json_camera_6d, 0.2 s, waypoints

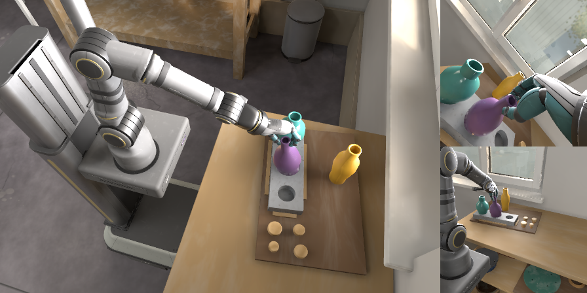R 181 -14 877, 32 52 79, 94 -9 -32, 20, tips 13 23 104, 17 57 105, 3 54 105. Base. Camera 925, -4 -53 -85
{"arm": {"position": [0.181, -0.014, 0.877], "rotation": [0.100, -0.848, 0.521, 0.944, -0.086, -0.320], "gripper": 0.020, "thumb": [0.013, 0.023, 0.104], "index": [0.017, 0.057, 0.105], "middle": [0.003, 0.054, 0.105]}, "base": [0.000, 0.000, 0.000]}

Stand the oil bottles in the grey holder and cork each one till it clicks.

{"arm": {"position": [0.201, -0.010, 0.878], "rotation": [0.097, -0.849, 0.519, 0.977, -0.019, -0.215], "gripper": 0.006, "thumb": [0.015, 0.048, 0.094], "index": [0.017, 0.040, 0.099], "middle": [0.003, 0.046, 0.101]}, "base": [0.001, 0.000, 0.000]}
